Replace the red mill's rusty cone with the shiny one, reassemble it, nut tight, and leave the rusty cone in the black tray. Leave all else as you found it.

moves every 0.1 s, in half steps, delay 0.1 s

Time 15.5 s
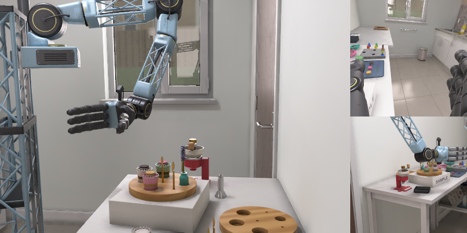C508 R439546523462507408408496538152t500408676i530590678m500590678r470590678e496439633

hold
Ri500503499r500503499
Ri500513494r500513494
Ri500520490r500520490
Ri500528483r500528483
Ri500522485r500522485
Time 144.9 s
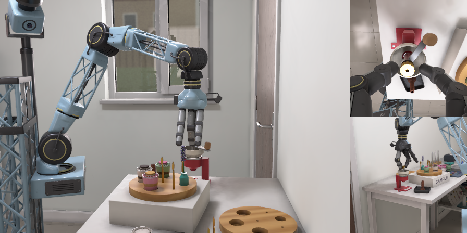C508 R515565554500600500491500400036t500469676i530625657m500529678r470624657e428473627

R499500502499408497500
R500500500500408500500
R500498500500408500500
R500500500500408500500
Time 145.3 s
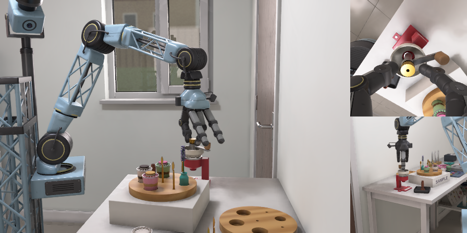C508 R515565554500600500554500416036t500469676i530625657m500529678r470624657e425471622

R500500500499408497500
R500500500499408497500e492496487
R498498499500408500500
R500500500500410500500
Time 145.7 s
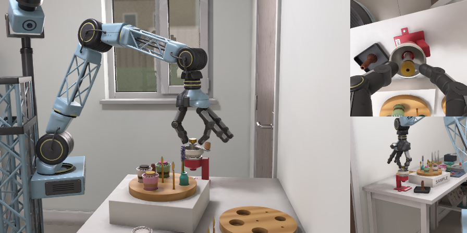C508 R515565554500600500597500475036t500469676i530625657m500529678r470624657e422470618

R501500498500410500500
R498500499498408499500
R501500503498408499500
R499500502501410498500
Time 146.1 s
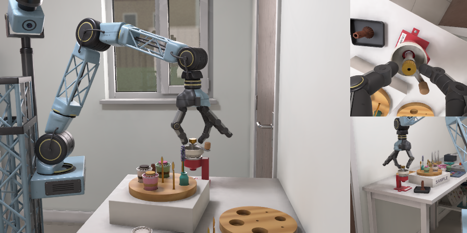C508 R515565554499600500595501532036t500469676i530625657m500529678r470624657e421470615

R500498500501412498500
R500500500500412500500
R500500500498412499500
R500500500500412500500
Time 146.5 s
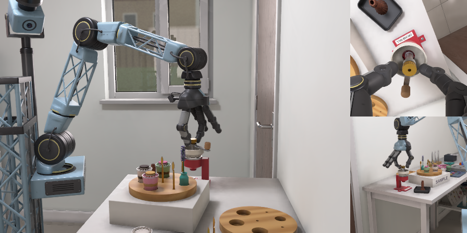C508 R515565554500600500557500582036t500469676i530625657m500529678r470624657e419469612

R500498500500412500500
R500500500500412500500
R500500500499412497500
R500500500501412498500
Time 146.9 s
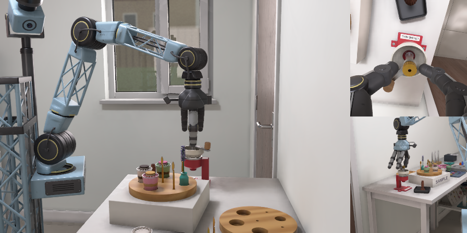C508 R515565554499600500489500599036t500469676i530625657m500529678r470624657e417469609

R500500500500414500500t500501500m500499500
R500500500500424500500t500505500m500496500
R500500500499440497500t500508500m500492500e497498501
R500500500499466497500t500510500m500490500
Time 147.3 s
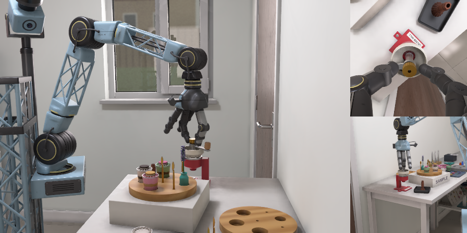C508 R515565554499600500441500581034t500470676i530625657m500528678r470624657e416468607

R501500503500488500500t500503499i500499501m500496499
Rt500510496i500495504m500483494r500497502
Rt500520491i500493506m500468485r500494505
Rt500527487i500493506m500459478r500491507
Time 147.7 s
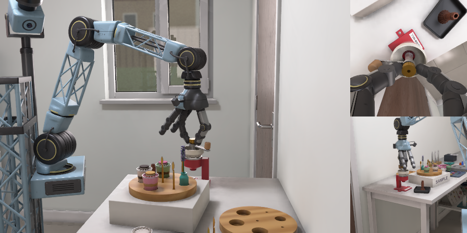C508 R515565554500600500429500571022t500477675i530624658m500522677r470624658e416468608

Ri500492506m500461479r500493506
Rt500528487i500492506m500459478r500495504
Ri500492506r500497502
R499496497i500492505
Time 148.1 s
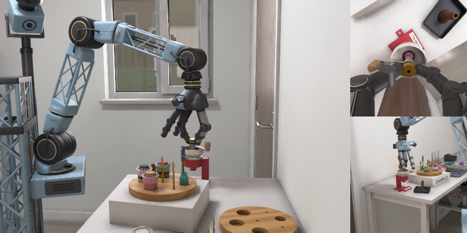C508 R515565554500600500429500571019t500478674i530614666m500520677r470611668e416468608

Ri500492505r500498501
Ri500493504
Ri500493504
hold
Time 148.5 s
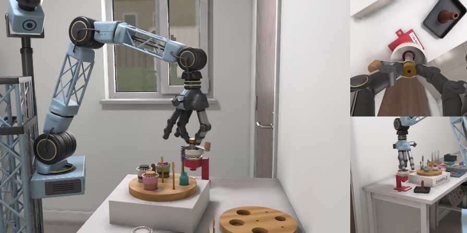C508 R515565554500600500429500571018t500479674i530604672m500521677r470604673e416468607

Ri500495502r500504497
R500494500498510499500
R500494500500528500500i500497501
R498496499500552500500i500496502
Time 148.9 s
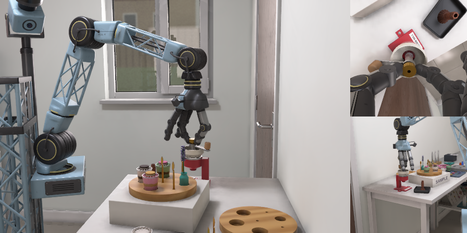C508 R515565554500600500431500572018t500479674i530598675m500521677r470602674e416468608

R499496497500572500500
R500496500500584500500
R501496498499588502500
R501496498499590502500
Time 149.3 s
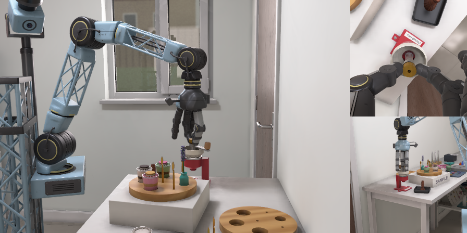C508 R515565554500600500470500596018t500479674i530595677m500521677r470602674e417468609

R501496498499590502500
R501496498500588500500
R501496498500590500500
R501496498500592500500
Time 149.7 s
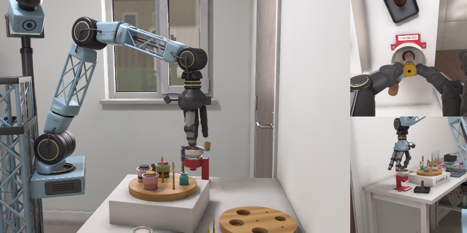C508 R515565554499600500533500595018t500479674i530594677m500521677r470602674e418469611

R501496498499594502500
R502496497499592502500
R502496497499592502500
R502496497500594500500e513504521
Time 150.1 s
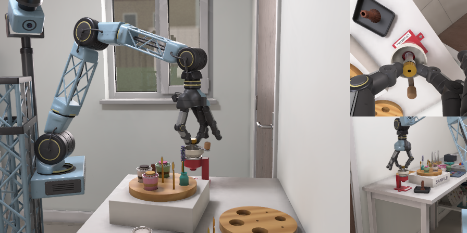C508 R515565554499600500583500555018t500479674i530594677m500521677r470602674e420469613

R502496497500594500500
R502496497499594502500
R501498496501592503500
R501498496499592502500
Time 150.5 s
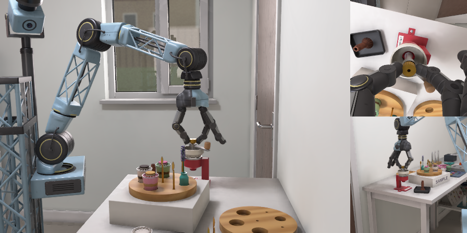C508 R515565554500600500599500484018t500479675i530594677m500520677r470602674e422470618

R501496496500594500500
R501496496500594500500
R501498496502594501500
R501498496501592503500
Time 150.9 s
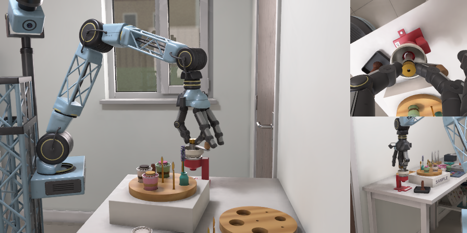C508 R515565554500600501574500433018t500478675i530594677m500520677r470602674e423470620

R501498496499592502500e519510525
R501498496500594500500
R501498496500594500500
R501498496502596501500
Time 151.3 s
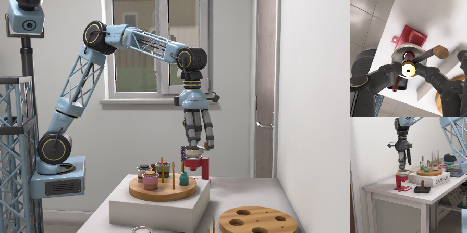C508 R515565554500600500517500402018t500478675i530594677m500519677r470602674e426472625

R501498496501596503500
R501498496502598501500
R501498496500598500500e527516535
R501498496500598500500
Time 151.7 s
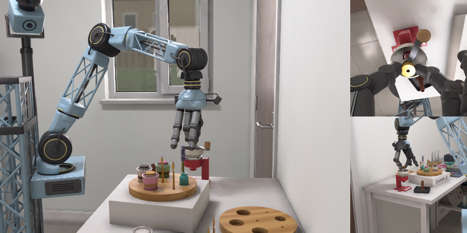C508 R515565554500600501451501413018t500477675i530594677m500519677r470602674e430474630

R501498496499598502500
R501498496502598501500
R501498496500594500500
R501498496500576500500
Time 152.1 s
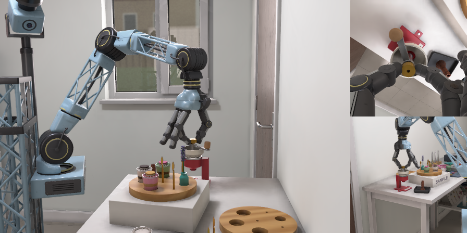C508 R515565554500600500407500464018t500478675i530594677m500519677r470602674e436478637

R502498497500554500500e527522524
R501498496500530500500
hold
R501498496
